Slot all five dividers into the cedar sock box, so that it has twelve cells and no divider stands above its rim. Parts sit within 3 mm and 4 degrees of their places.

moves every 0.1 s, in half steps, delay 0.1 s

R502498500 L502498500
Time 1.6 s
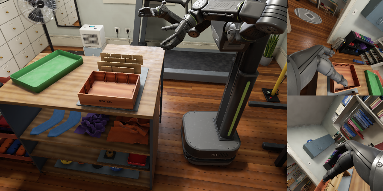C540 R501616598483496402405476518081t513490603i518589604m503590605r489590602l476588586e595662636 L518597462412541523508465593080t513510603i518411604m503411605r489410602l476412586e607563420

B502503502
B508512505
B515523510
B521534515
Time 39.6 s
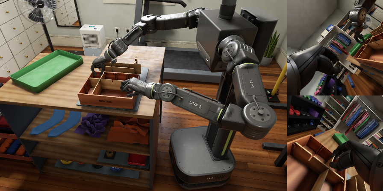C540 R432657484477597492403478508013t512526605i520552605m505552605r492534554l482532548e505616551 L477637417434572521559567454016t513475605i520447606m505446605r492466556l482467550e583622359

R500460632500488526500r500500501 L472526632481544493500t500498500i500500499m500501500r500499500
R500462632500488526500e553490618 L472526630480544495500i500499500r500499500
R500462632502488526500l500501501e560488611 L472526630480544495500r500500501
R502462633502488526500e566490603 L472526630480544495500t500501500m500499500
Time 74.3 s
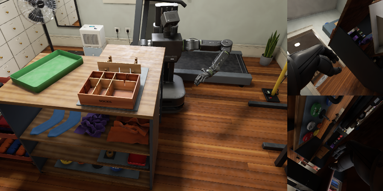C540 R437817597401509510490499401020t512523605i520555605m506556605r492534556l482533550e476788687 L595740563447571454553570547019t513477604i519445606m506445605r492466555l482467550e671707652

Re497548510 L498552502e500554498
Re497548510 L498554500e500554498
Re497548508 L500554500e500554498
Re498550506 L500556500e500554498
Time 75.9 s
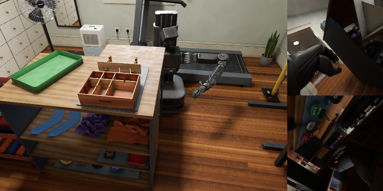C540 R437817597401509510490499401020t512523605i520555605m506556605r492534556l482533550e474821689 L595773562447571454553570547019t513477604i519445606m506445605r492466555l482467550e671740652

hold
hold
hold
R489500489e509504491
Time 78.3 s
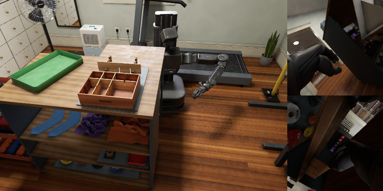C540 R390818555401514507493499400020t512523605i520555605m506556605r492534556l482533550e457810646 L595773563447571454553570547019t513477604i519445606m506445605r492466555l482467550e671741652

R500498500
hold
Re514506495
Re531512488
Re545516483
hold
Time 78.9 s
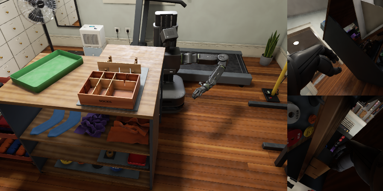C540 R390818555401514506493499400020t512523605i520555605m506556605r492534556l482533550e461811645 L595773563447571454553570547019t513477604i519445606m506445605r492466555l482467550e671741652

hold
hold
hold
R486502505
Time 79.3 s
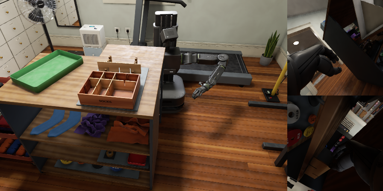C540 R390818555401514507493499400020t512523605i520555605m506556605r492534556l482533550e463812644 L595773563447571454553570547019t513477604i519445606m506445605r492466555l482467550e671741652

R473504510
R459504511500500502500
R455502513
R455500511
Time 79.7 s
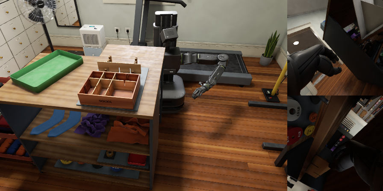C540 R384819556401513507493498400020t512523605i520555605m506556605r492534556l482533550e460811644 L595773563447571454553570547019t513477604i519445606m506445605r492466555l482467550e671741652

R457500509
R457498509
R457500509
R461498507
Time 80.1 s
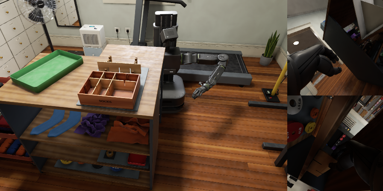C540 R377819558401513507493499400020t512523605i520555605m506556605r492534556l482533550e456809644 L595773563447571454553570547019t513477604i519445606m506445605r492466555l482467550e671741652

R465498505
R478498504
hold
hold
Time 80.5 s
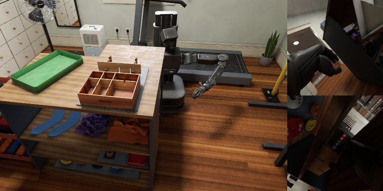C540 R372819558401513507493498400020t512523605i520555605m506556605r492534556l482533550e454807643 L595773563447571454553570547019t513477604i519445606m506445605r492466555l482467550e671741652

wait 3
R502498500
hold
R502498500
hold
hold
Rt500507500i500495500m500495500
hold
Rt500507500i500495500m500495500
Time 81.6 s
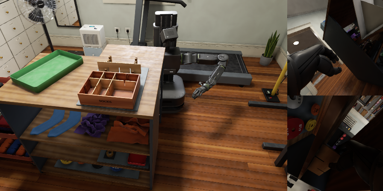C540 R372819558401513507493499400016t512525605i520553605m506554606r492534556l482533550e454807643 L595773563447571454553570547019t513477604i519445606m506445605r492466555l482467550e671741652

Rt500506500i500495500m500494500
R500498500t500506500i500495500m500495500
Rt500506500i500494500m500494500
Rt500505500i500494500m500494500
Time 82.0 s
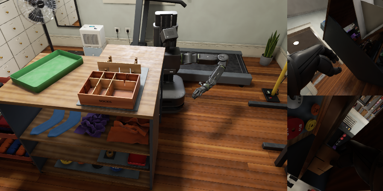C540 R372819558401513507493499400003t512532605i520547606m506547606r492534556l482533550e454807643 L595773563447571454553570547019t513477604i519445606m506445605r492466555l482467550e671741652

Rt501508497i499497499m499496498
Rt503520491i497492496m499492495r500500498l500500498
Rt504531483i496487493m498487491
Rt505532481i497485492m499485490r500500497l501500498
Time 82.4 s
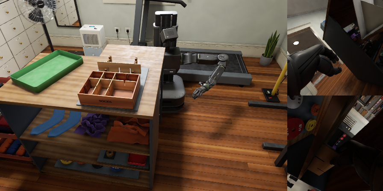C540 R372819558401513507493499400000t512534605i520546606m505546606r492534555l482533549e454807643 L595773563447571454553570547019t513477604i519445606m506445605r492466555l482467550e671741652

Ri497483492m498484491l501501498
Rt504531483r500500498
Rt504530483i501482491r500500498l500500498
Rt503530483r500500498l500500498
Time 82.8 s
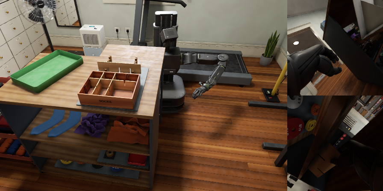C540 R372819558401513507493499400000t513536604i518547606m504545605r492534552l482534547e454807643 L595773563447571454553570547019t513477604i519445606m506445605r492466555l482467550e671741652

hold
Rt501530483i496483492m500486492r500500498l500500498
hold
R500494500
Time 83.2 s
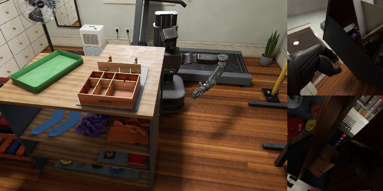C540 R372818558401513507493498400000t514535604i521547606m504545605r492534550l482534544e454807643 L595773563447571454553570547019t513477604i519445606m506445605r492466555l482467550e671741652

R500482500r500501498l500501499
R510472501
R524468502
R550472502
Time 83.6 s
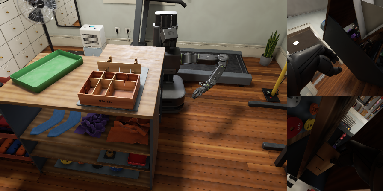C540 R374815558401513506493498400000t514535604i522546605m504545606r492534548l482535543e454807644 L595773563447571454553570547019t513477604i519445606m506445605r492466555l482467550e671741652

R574482500
R594490503500498500500t500530483m500485491r499501499l500501499
R606496508500496500500
R609498522500490500500
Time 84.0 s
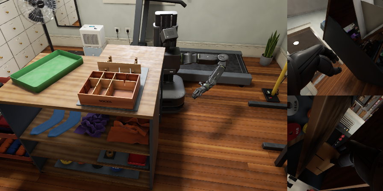C540 R388813558401514505495499400000t514535604i522545605m506546606r491535547l482535543e460813648 L595774563447571454553570547019t513477604i519445606m506445605r492466555l482467550e671741652

R608498536500484500500
R602500554500476500500
R597502569500470500500
R590502579500464502500
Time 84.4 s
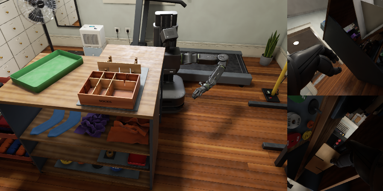C540 R406813566401514493507499400000t513535604i522545605m506546606r491535547l482536542e464819663 L595774563447571454553570547019t513477604i519445606m506445605r492466555l482467550e671741652

R586504585500462502500
R580506582500460500500
R572510578500458500500
R565512571500458498500
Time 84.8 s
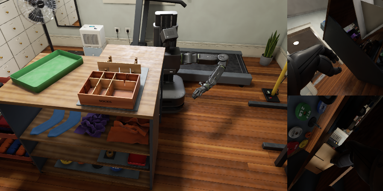C540 R421814579406514470530499405000t513535604i522545605m506546606r491535547l482536542e462818687 L595773563447571454553570547019t513477604i519445606m506445605r492466555l482467550e671741652

R555516566500458498500
R547516562500458498500
R546520560500458498500
R544520557500458498500
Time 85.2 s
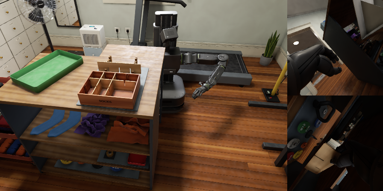C540 R430817589416516448552499415000t513535604i522545605m506546606r491535547l482536542e458809705 L595773563447571454553570547019t513477604i519445606m506445605r492466555l482467550e671741652

R544520557500458498500
R540518555500460498500
R538518553500462498500
R531514544500468498500
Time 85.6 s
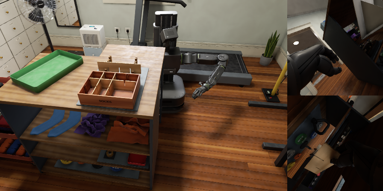C540 R438820598431517430571498429000t513535604i522545605m506546606r491535547l482536542e456800718 L595773563447571454553570547019t513477604i519445606m506445605r492466555l482467550e671741652

R524512534502474498500
R514508521500482500500
R507504511
hold
